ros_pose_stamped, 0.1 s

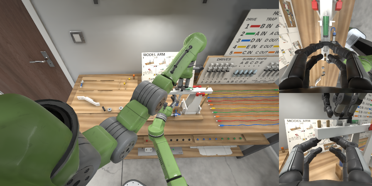R 628 116 176, 99 9 9, 9 -100 1, 20, tips 18 -17 147, 18 19 147, -18 18 146, -18 -18 146. L 646 82 262, -1 2 -100, -87 -49 0, 12, tips 18 15 147, 18 -13 146, -18 -14 147, -18 14 147. Base. Head 29 49. Camera 101 39 768, 58 32 -75, 48 -88 0
right_pose: {position: {x: 0.6278, y: 0.1164, z: 0.1763}, orientation: {x: -0.675, y: -0.032, z: -0.736, w: 0.029}}
right_gripper: {position: 0.0198}
right_thumb: {thumb_x: 0.0179, thumb_y: -0.0173, thumb_z: 0.1466}
right_index: {index_x: 0.0184, index_y: 0.0185, index_z: 0.1465}
right_middle: {middle_x: -0.0184, middle_y: 0.0181, middle_z: 0.1464}
right_ring: {ring_x: -0.0184, ring_y: -0.0176, ring_z: 0.1464}
left_pose: {position: {x: 0.6465, y: 0.0815, z: 0.2617}, orientation: {x: -0.864, y: 0.503, z: 0.007, w: 0.006}}
left_gripper: {position: 0.0117}
left_thumb: {thumb_x: 0.0183, thumb_y: 0.0147, thumb_z: 0.1465}
left_index: {index_x: 0.0184, index_y: -0.0130, index_z: 0.1456}
left_middle: {middle_x: -0.0184, middle_y: -0.0139, middle_z: 0.1467}
left_ring: {ring_x: -0.0184, ring_y: 0.0140, ring_z: 0.1467}
base: {forward: 0.0000, left: 0.0000, turn_left: 0.000}
head: {pan: 0.501, tilt: 0.849}

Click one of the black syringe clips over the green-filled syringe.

right_pose: {position: {x: 0.6287, y: 0.1170, z: 0.1801}, orientation: {x: -0.673, y: -0.032, z: -0.738, w: 0.030}}
right_gripper: {position: 0.0206}
right_thumb: {thumb_x: 0.0184, thumb_y: -0.0185, thumb_z: 0.1461}
right_index: {index_x: 0.0184, index_y: 0.0182, index_z: 0.1464}
right_middle: {middle_x: -0.0184, middle_y: 0.0185, middle_z: 0.1466}
right_ring: {ring_x: -0.0184, ring_y: -0.0176, ring_z: 0.1465}
left_pose: {position: {x: 0.6458, y: 0.0813, z: 0.2509}, orientation: {x: -0.864, y: 0.503, z: 0.014, w: 0.006}}
left_gripper: {position: 0.0053}
left_thumb: {thumb_x: 0.0183, thumb_y: 0.0097, thumb_z: 0.1445}
left_index: {index_x: 0.0184, index_y: -0.0079, index_z: 0.1441}
left_middle: {middle_x: -0.0184, middle_y: -0.0064, middle_z: 0.1437}
left_ring: {ring_x: -0.0184, ring_y: 0.0065, ring_z: 0.1437}
base: {forward: 0.0001, left: 0.0000, turn_left: 0.000}
head: {pan: 0.503, tilt: 0.848}
